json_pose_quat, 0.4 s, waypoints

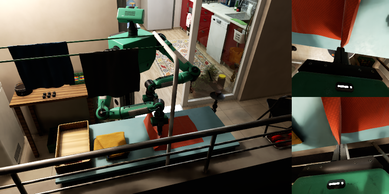R 594 -209 951, 20 -10 -97, 44 90 0, 2. L 345 -77 950, 0 1 -100, -44 -90 -1, 2. Base. Camera 1346 -987 2013, -62 53 -58, 65 76 1
{"right": {"position": [0.594, -0.209, 0.951], "rotation": [0.110, 0.222, 0.968, -0.027], "gripper": 0.002}, "left": {"position": [0.345, -0.077, 0.950], "rotation": [0.003, -0.974, 0.228, -0.001], "gripper": 0.002}, "base": [0.000, 0.000, 0.000]}

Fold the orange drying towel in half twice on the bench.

{"right": {"position": [0.594, -0.208, 0.951], "rotation": [0.105, 0.221, 0.969, -0.026]}, "left": {"position": [0.345, -0.076, 0.949], "rotation": [0.009, -0.973, 0.229, -0.002], "gripper": 0.001}, "base": [0.047, 0.101, -0.007]}
